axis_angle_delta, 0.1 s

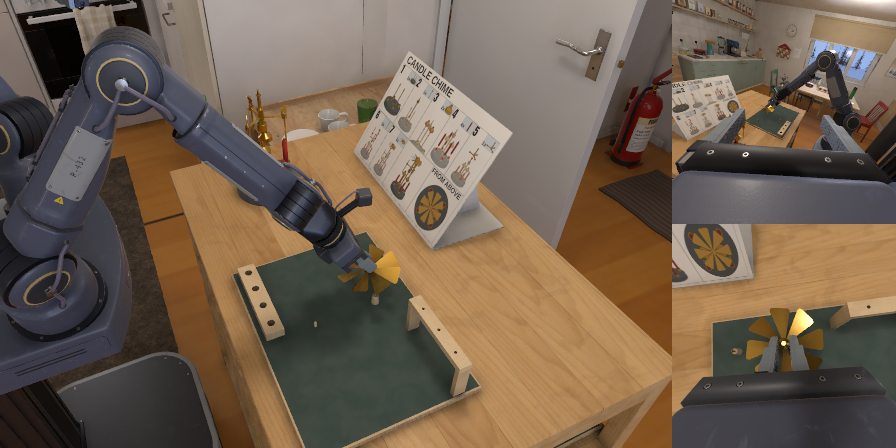R 591 -316 107, 58 -4 -81, -7 -100 0, 15. L 282 294 458, 35 -93 -9, -92 -36 12, 110. Base. Camera 245 -930 827, 31 68 -66, 90 -43 -1

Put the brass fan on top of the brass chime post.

right position: -0.5 4.3 3.6; rotation: 0.00 -0.02 1.00 10.0; gripper: 1.3
left position: 0.0 -0.1 0.0; rotation: 0.97 0.07 -0.23 0.1
base: 0.0 0.0 0.0
